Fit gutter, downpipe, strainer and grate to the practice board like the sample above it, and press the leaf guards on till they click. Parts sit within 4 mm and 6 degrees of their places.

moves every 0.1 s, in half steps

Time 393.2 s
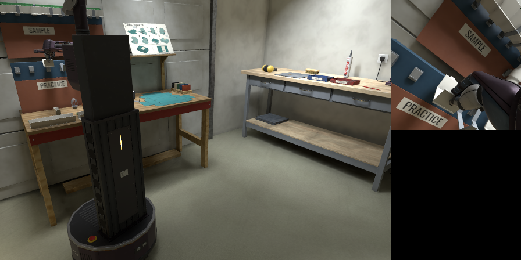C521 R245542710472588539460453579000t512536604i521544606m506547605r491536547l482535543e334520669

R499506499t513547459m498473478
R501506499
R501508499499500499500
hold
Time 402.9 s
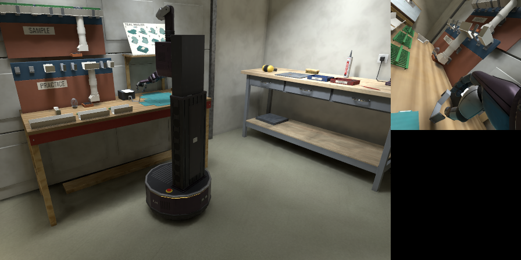C521 R385609791461592501408461503031t513518604i520561605m505561605r491534555l482533550e484554799

B500482500
B499488500
hold
hold
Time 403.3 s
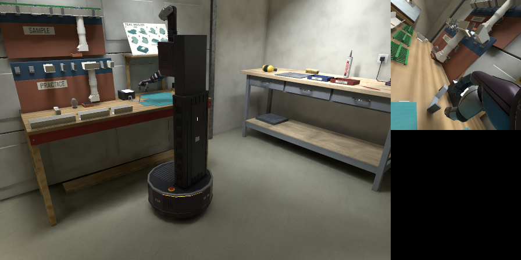C521 R388609794461592501408461503031t513518604i520561605m505561605r491534555l482533550e488554804

hold
hold
hold
hold
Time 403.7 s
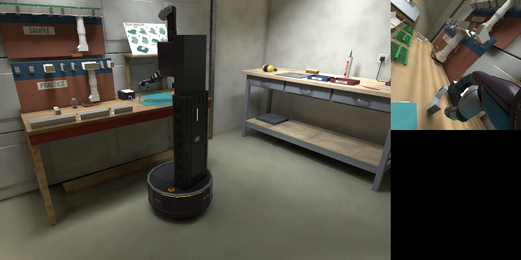C521 R388609794461592501408461503031t513518604i520561605m505561605r491534555l482533550e488554804

hold
hold
R493518493
R487536491
R485538492
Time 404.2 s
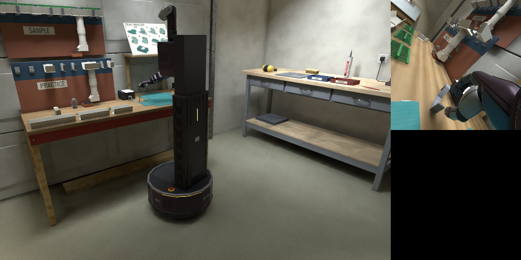C521 R387613793461592501408461503031t513518604i520561605m505561605r491534555l482533550e486557802

R490526496
R494516498
R497508497
hold
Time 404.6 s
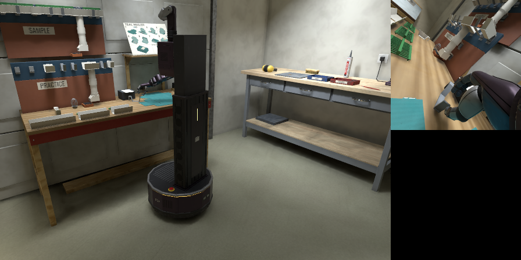C521 R385617793461592501408461503031t513518604i520561605m505561605r491534555l482533550e485561801

R499500499
hold
hold
R496510499t500505500i500495500m500495500
R493522499
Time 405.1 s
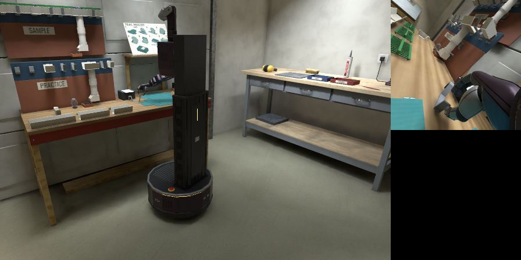C521 R385618793461592501408461503029t513518604i520560605m505560605r491534555l482533550e484561801

R490530499i500495500m500495500
R490532499t500504500i500495500m500495500
R491524498t500504500i500495500m500495500
R496516499t500504500i500495500m500495500
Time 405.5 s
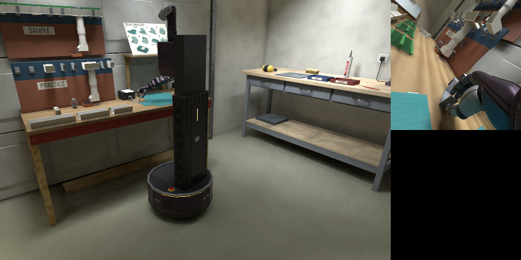C521 R383625793461592501408461503016t513524604i520553605m505553605r491534555l482533550e481565798

Rt500504500i500495500m500495500
Rt500504500i500495500m500495500
Rt500504500i500494500m500495500
R499500499t499504500i500494500m500495500
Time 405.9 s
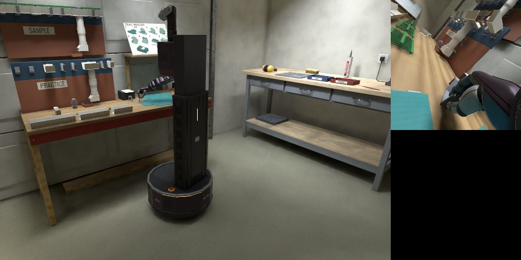C521 R383625793461592501408461503006t513529604i520547606m505547606r491534555l482533550e481566798

Rt499505500i500495500m500494500
Rt500505500
Rt501512496i498493497m500494497l501500499
Rt505532482i495483491m498485489r500500498l501500498
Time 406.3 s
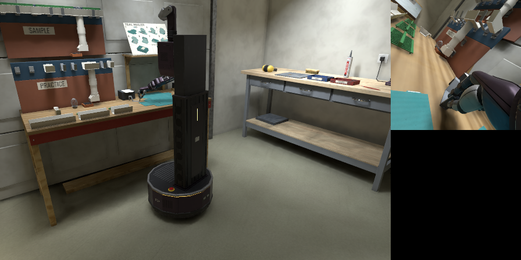C521 R382625793461592501408461503000t513531605i520544606m505544606r491534555l482533550e481566798

R500498497t509544464i492475484m497478481
R500484497t509545461i492474483m497477481r500500498l501500498
R501466499t509545462i491473483m496475481r500500498l501500498
R501444499500502500500m497475481r500500498
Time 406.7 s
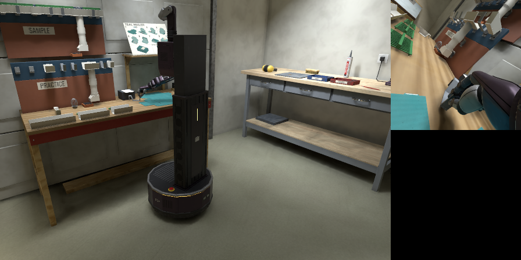C521 R382622793461592501408461503000t513534603i520543606m505543605r491534553l483533548e482564799

R501428499500504500500i491472482r500500498l500500498
R503416503501508501500r500500498l500500498
R504410504501514501500
R507408504500518500500r500500498l500500498e518460516
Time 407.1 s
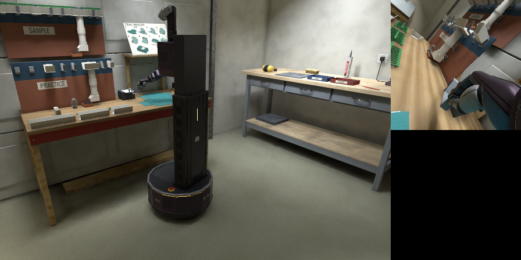C521 R383608794461592503408460507000t513534603i520543606m505544605r492534551l482533546e485556803

R509404505500520500500e515458516
R507406507501520501500r500501498l500501499e512460513
R506410505501520501500e506464511
R506426502501516501500
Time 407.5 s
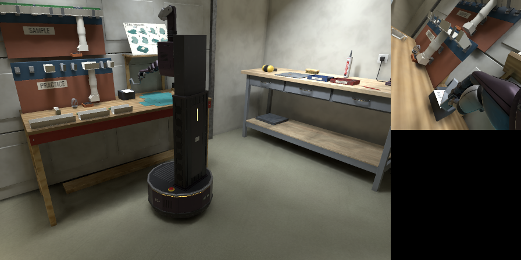C521 R385586796461592510411460522000t513534603i520543606m505544605r492534549l482533544e487548806

R504448501501512501500
R501472501r500501499l500501499
hold
R500498497
